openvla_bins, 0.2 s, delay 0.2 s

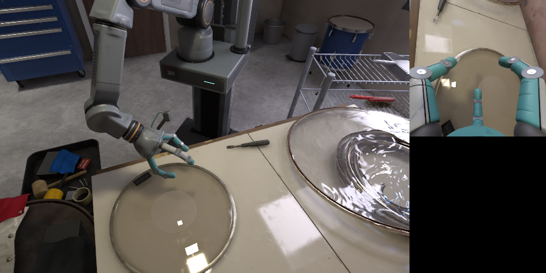R -69 73 702, 76 52 39, -11 69 -72, 86, tips 0 -51 146, 45 25 146, -44 25 146. Camera 655, 1 -71 -71

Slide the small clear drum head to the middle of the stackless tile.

87 135 129 113 116 139 154 128 128 128 128 128 128 128 128 128
